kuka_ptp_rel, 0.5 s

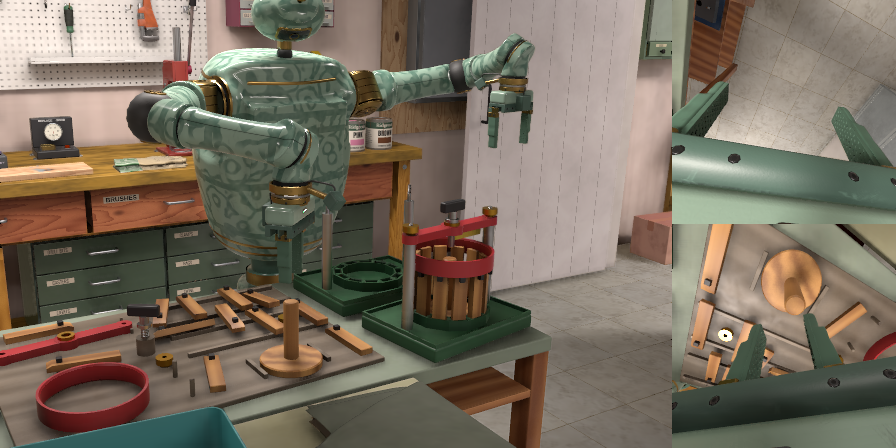R joints 102 47 -100 75 -117 101 -37, 569 -346 172, 0 0 -100, 55 -84 0, 41. L joints 129 79 -105 107 148 -130 76, 407 433 301, 0 0 -100, 0 100 0, 110. Torso joints 319. Base. Camera 1511 -1031 570, -74 62 -26, 64 77 1

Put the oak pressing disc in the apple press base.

R: PTP_REL {A1 -0.64, A2 -0.91, A3 -0.25, A4 -3.82, A5 0.56, A6 -0.64, A7 -3.26}
